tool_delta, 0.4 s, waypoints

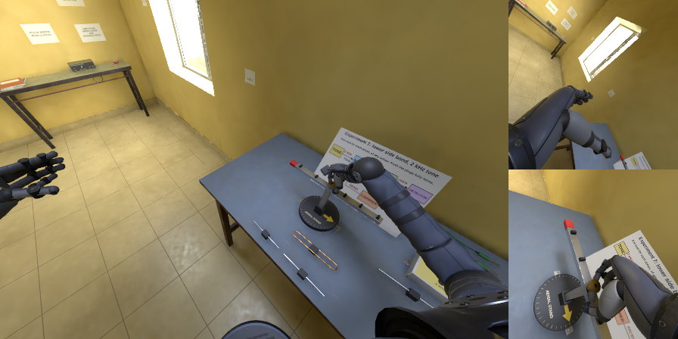R 296 558 460, -1 100 0, 5 0 100, 12, tips 17 28 107, 18 64 108, 6 45 62, -10 43 56, -22 42 51. L -394 263 251, 79 11 60, 61 -4 -79, 96, tips 15 12 123, 21 -106 124, 4 -106 125, -13 -107 122, -28 -104 102. Base. Head -12 45. Camera 755, 0 71 70, 100 0 0

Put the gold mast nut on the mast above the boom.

R500499500500500594488t500505498i501492497m500499500r500500500l501498501 L500500500 B500500500
